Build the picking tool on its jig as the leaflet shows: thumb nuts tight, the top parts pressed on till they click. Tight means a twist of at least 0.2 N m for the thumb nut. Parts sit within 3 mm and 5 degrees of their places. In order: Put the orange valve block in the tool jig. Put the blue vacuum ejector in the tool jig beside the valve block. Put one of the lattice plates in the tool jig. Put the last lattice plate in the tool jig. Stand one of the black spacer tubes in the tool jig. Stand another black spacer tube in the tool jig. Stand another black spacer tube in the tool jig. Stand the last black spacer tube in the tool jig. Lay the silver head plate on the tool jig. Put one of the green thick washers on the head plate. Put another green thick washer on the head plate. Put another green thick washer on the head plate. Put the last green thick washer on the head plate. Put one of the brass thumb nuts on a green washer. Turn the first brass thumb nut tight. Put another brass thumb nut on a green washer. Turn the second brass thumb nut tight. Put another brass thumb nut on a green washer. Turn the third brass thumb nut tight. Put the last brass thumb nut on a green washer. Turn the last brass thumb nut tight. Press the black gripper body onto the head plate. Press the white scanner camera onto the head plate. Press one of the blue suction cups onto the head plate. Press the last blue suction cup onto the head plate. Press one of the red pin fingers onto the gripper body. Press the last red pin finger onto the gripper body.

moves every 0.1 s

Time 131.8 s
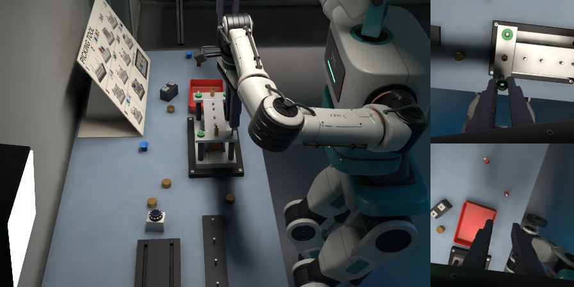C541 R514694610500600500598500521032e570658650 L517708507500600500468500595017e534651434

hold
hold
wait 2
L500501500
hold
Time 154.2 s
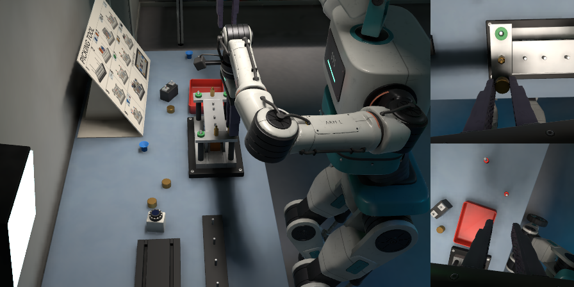C541 R514694610500600500598500521032e570658650 L517715507500600500492500600024e532658434

L500500499500559500500e499506500
L500500500500559500500
L500500500500558500500
L500500500500554500510e499505500
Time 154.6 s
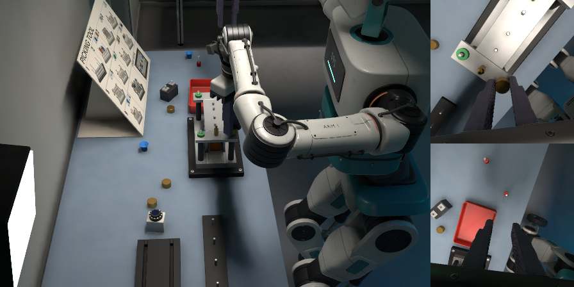C541 R514694610500600500598500521032e570658650 L517715507500600500565500576024e531661434

L500500500500533500500
L500500499500511500500
hold
L500500500500496500500
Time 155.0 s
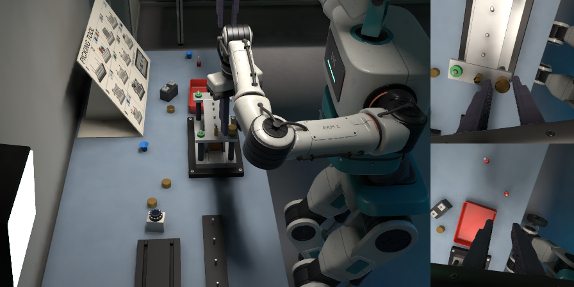C541 R514694610500600500598500521032e570658650 L517715506500600500590500543034e531662434

L501500501500475500500
L500500501500453500500
L500500500500443500500e502492498
L500500500500442500500
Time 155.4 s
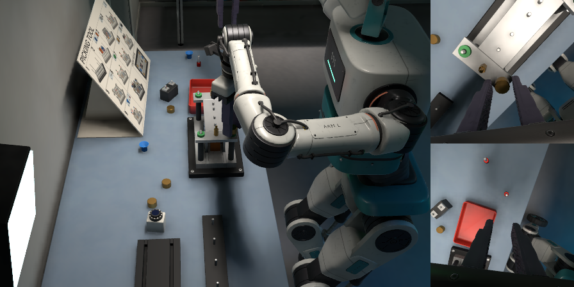C541 R514694610500600500598500521032e570658650 L517715507500600500559500580034e532660434

L500499500500442500500
L500500500500442500500e502491499
L500500500500442500500
L500500500500442500500
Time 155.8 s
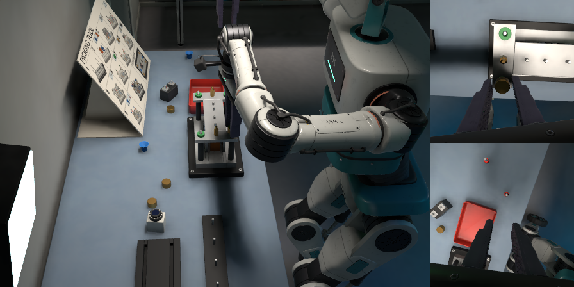C541 R514694610500600500598500521032e570657650 L518715507500600500464500593034e532656434

L500500500500442500500e503491499
L500500500500442500500
L500500500500442500500
L500500500500442500500e503489500
